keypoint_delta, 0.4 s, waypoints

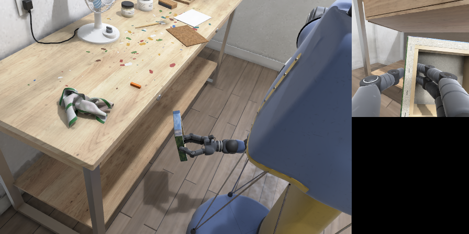R 178 1129 1003, -100 7 -1, -1 -1 100, 22, tips 0 -24 176, 15 21 178, -15 20 177. Camera 1603, 8 68 73, 99 -12 0

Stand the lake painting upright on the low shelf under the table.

R361574550499454548507453518t500518493i500480492m500485495
